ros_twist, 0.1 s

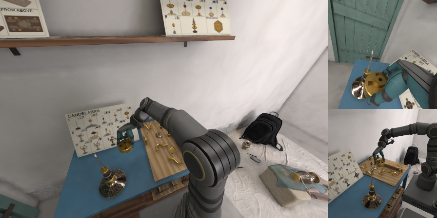R 384 186 274, -37 21 -91, 50 86 0, 43, tips 12 0 105, 13 73 108, 5 38 53. Base. Camera 21 128 708, 76 -29 -59, -36 -93 0

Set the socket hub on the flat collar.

twist: {linear: {x: -0.032, y: 0.199, z: 0.092}, angular: {x: -0.02, y: 0.02, z: -0.64}}
gripper: {position: 0.028}
thumb: {thumb_x: 0.000, thumb_y: 0.000, thumb_z: 0.000}
index: {index_x: 0.000, index_y: 0.000, index_z: 0.000}
middle: {middle_x: 0.000, middle_y: 0.000, middle_z: 0.000}
cmd_vel: {linear: {x: 0.000, y: 0.000}, angular: {z: 0.00}}
